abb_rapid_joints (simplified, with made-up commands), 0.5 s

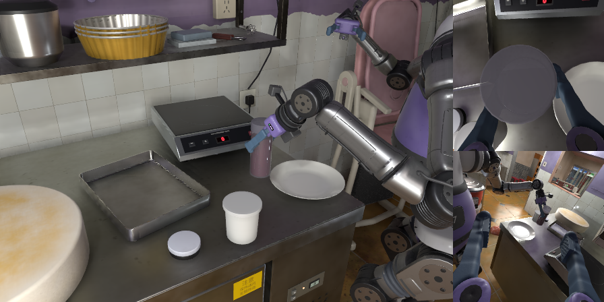R joints 45 20 -19 99 -58 87 -53, 423 -64 350, -38 92 -7, 92 38 11, 100. L joints -28 48 48 125 -110 76 -8, 389 505 165, 67 -11 -74, -17 -99 0, 54. Torso joints 228. Camera -67 1215 581, 55 -69 -47, -78 -62 0
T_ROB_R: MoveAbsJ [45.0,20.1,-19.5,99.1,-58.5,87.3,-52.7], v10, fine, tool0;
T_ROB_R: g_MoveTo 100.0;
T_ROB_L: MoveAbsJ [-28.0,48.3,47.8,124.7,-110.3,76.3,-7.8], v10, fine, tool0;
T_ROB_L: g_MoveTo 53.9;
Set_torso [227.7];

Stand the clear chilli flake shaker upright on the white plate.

T_ROB_L: MoveAbsJ [-35.9,38.8,50.7,138.3,-100.7,79.9,-22.5], v300, fine, tool0;
T_ROB_L: g_MoveTo 48.0;
